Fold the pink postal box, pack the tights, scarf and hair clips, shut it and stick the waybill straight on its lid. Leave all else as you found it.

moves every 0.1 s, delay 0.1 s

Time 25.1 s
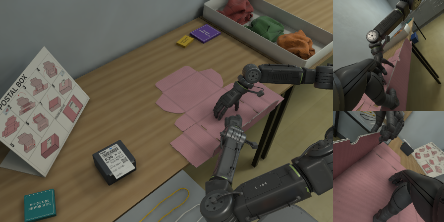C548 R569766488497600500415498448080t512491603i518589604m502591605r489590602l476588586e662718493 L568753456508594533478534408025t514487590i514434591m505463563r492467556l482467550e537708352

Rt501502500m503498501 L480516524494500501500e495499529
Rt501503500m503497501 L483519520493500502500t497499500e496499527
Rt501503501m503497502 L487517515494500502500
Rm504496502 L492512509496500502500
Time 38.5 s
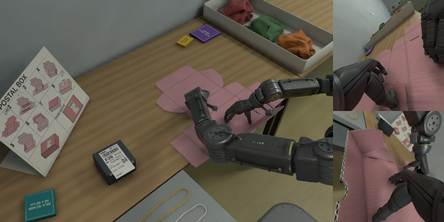C548 R579765476500600498400500508080t513490603i518590604m504589606r489590602l476588586e675726491 L543763498505599515467515407025t514487590i514434591m505464562r492467556l482467550e542703400

Rm500503500 L474454474508498497500
L473452470508498497500
Rm500504500 L474452468507498497500e480482457
L478460472506498498500
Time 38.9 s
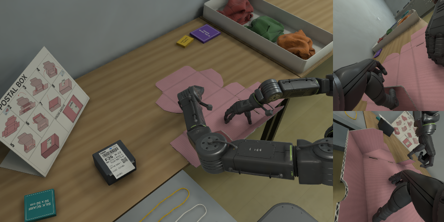C548 R579765476500600498400500508080t513490603i518590604m503589605r489590602l476588586e675726491 L534748489507597523470524408025t513487590i514434591m505464562r492467556l482467550e535699387

L486475481
L493488491
hold
hold
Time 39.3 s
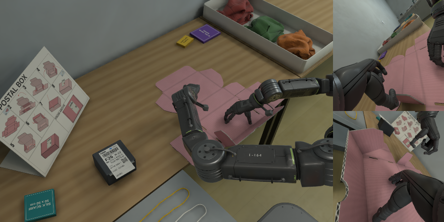C548 R579765476500600498400500508080t513490603i518590604m503589605r489590602l476588586e675726491 L531741485508596526471528408025t513487590i514434591m505464562r492467556l482467550e533696381

hold
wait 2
Rm501504500 L500501500
hold
Rm501505500 L499501500
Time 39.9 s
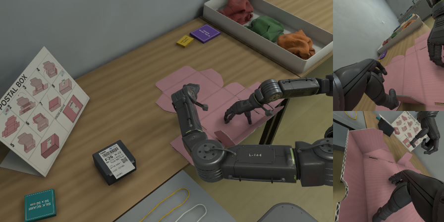C548 R579765476500600498400500508080t513490603i518590604m503589605r489590602l476588586e675726491 L531741485508596526471528408025t513487590i514434591m505464562r492467556l482467550e533696381

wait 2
Rm501505501
hold
R501502500 L504499498499500500500t499503500i499497500
R501484500500499498500 L518497491493499501500t499509505i499491506
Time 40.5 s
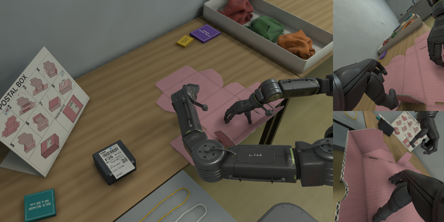C548 R579765476500600498400500508080t513490603i518590604m503590606r489590602l476588586e675726491 L531741485508596526471527408026t513487590i513434591m505464562r492467556l482467550e533696381

R502464504501499499500 L535494482487497503500t499512510i499486512
R506450517502496501500m500500499 L549493475483496505500t500514513i500484512
R513448531502493501500m499497499 L558494472482495506500t500514508i501487506
R518455545501491501500m499496499 L560501476484494505500t503511503
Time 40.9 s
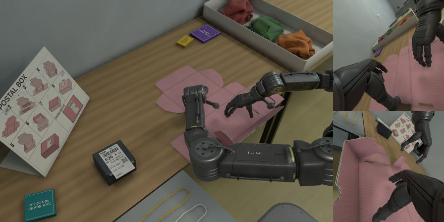C548 R580753480500600500400500505080t513490603i518590604m504592605r489590602l476588586e676721495 L543740478503599511474512404052t513504604i512414604m505464562r492467556l482467550e530689378

R520462554500489500500 L560511482488492503500t500505500i500497500e501492512
R520467559500489500500m500499500 L559522489492490501500t500503500
R519470561500489501500 L557529494496489500500
R516476564500492504500 L553535496499490500500
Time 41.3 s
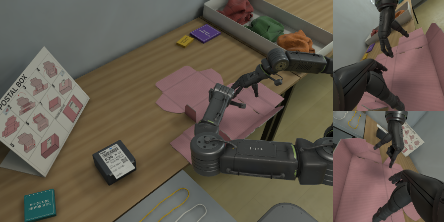C548 R586742498500600500400500492080t513490603i518590604m503590605r489590602l476588586e682711502 L562746473500600500484500401059t513510603i513413604m505464562r492467556l482467550e531688381

R512484566500494506500 L547540498500491500500
R506495568499498510500 L534544499
R501504568499501512500 L519545499500496500500
R497510568499504514500 L508538499
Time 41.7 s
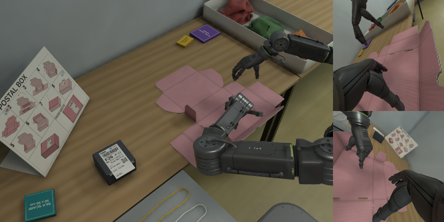C548 R588738520491600498401491488080t513490603i518590604m504590605r489590602l476588586e685708504 L574759473500600500491500400059t513510603i513413604m505464562r492467556l482467550e535699386

R496512564499505514500 L503528498
R497510546500504511500 L501517498
R499507525
hold
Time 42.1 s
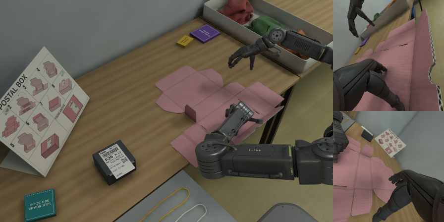C548 R587741537478598497403478492080t513490603i518590604m504590605r489590602l476588586e681709503 L575766473500600500492500400060t513511603i512412604m505464562r492467556l482467550e536703386

hold
hold
Li501498499
Lt500499500
Li502497499
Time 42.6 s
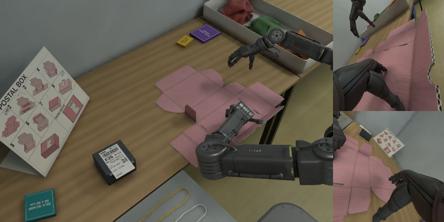C548 R587742538477597498403477492080t513490603i518590604m504590605r489590602l476588586e681710503 L575766473500600500492500400060t513511603i512412604m505464562r492467556l482467550e536703386

R499499499
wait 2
Lt500499500
Lt500501499
Lt499503499
Lt499503499i501497499
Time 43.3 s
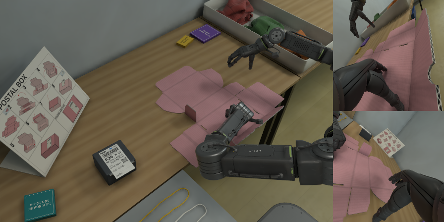C548 R586742538477597498403477492080t513490603i518590604m504590605r489590602l476588586e681710503 L575766473500600501493501400061t512512602i513412604m505464562r492467556l482467550e536703386

Rm500499500
Ri499500500m500487500r500493501l500499501 Li502496499
Ri497500500m500460488r500468497l501483506 Lt500502499
Ri496499500m501454471r501447476l505456499
Ri496499500m502465461r502455458l506448476
Rm502485470r501477461l504465460 Lt500501499
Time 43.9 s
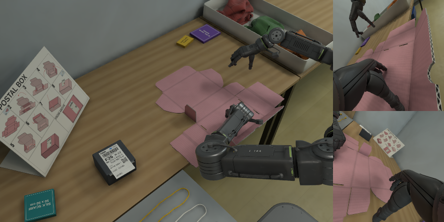C548 R586742538477597498403477492065t513490603i514589604m504545585r491545589l480555590e681710503 L575766473500600501493501400063t512513602i513411604m505464562r492467556l482467550e536703386

Rr500497479l501489469
Rr500500494l500501486
Rr501500498l500501496 Li501498499
Rm500500499r501500498l501500497 Lt500501499
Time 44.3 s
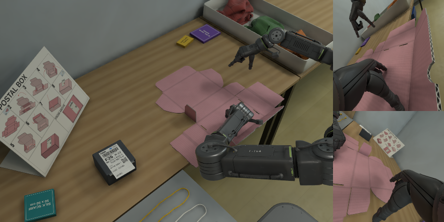C548 R586742538477597498403477492060t513490603i513589604m505537563r491534559l482533553e681710503 L575766473500600501493501400064t512513601i513410604m505464562r492467556l482467550e536703386

Rr500501497 Lt500501500
Rr500500498
Li501499500
hold
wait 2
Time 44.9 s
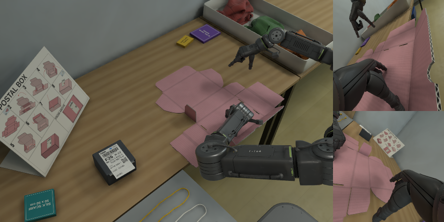C548 R586742538477597498403477492060t513490603i513589604m505537562r492534556l483533550e681710503 L575766473500600501492501400065t512514601i513410603m505464562r492467556l482467550e536703386

Li501500500
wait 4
Li501501500
R500501500t500504501i500496501 L501502499500500501500i501503501
R500506500t500508501i500491500 L502501498504500504500i501504501
R499510501500500499500t500511496i500489495 L502500497507500507500i501505502
R499513501t500512490i500487488 L503499497510501509500i501506502
R499514501t499511487i500489488 L502498497510501509500i500507502e502509492
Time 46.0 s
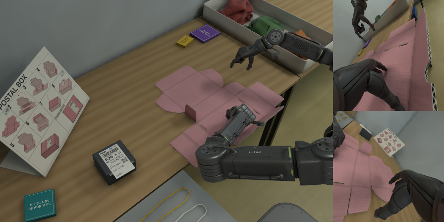C548 R586745538478598498403478492040t513502601i513574599m505537562r492534556l483533550e680710502 L575766473494600507492507401064t512515600i514414605m505464562r492467556l482467550e537705384

R499515501t500510490i500491492 L501498497508500506500i500506501
R499515501500500499500t500504495i500497497 Li499498500
R499515501t500503498i500498499 L500500499i499493498
R498519501t500502499
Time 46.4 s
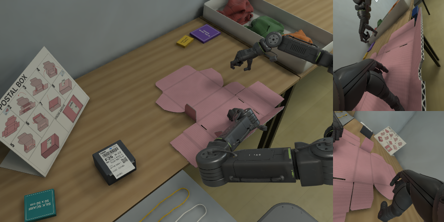C548 R586750539479598498403479492028t513511591i513566591m505537562r492534556l483533550e678712501 L575765473489598513492512401063t511515600i513414605m505464562r492467556l482467550e537707383

R497529502i500499500 Li500497499
R495539503501500499500
R495544502501500498500t500501500 Lt502500500
R496540500
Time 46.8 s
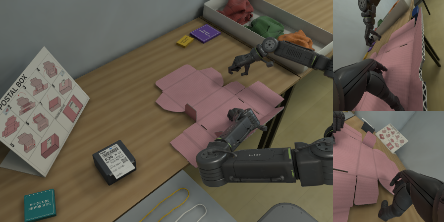C548 R584761540480598498402480492025t513513590i513566591m505537562r492534556l483533550e673715499 L575766473489598513492512401065t511515600i513412604m505464562r492467556l482467550e537707383

R498526499
hold
hold
R501501499
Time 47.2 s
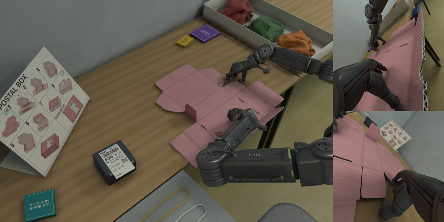C548 R584767540481598498402481492025t513513590i513566591m505537562r492534556l483533550e670716497 L575766473489598513492513401065t512516600i513411604m505464562r492467556l482467550e537707383

hold
hold
R493499493
R487498487 L500501499500500500500
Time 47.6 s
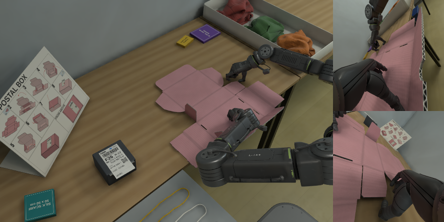C548 R583768540481598498402481492025t513513590i513566591m505537562r492534556l483533550e669716497 L575766473489598513492513401065t512516600i513411604m505464562r492467556l482467550e537707383

R487497487500500501500 L499502499496500496500
R491494490500500502500 L498503500491500493500t502499501
R495487491500500505500 L498503502488500490500
R496479490499500507500t502500500 L498503503487500489500t502497502
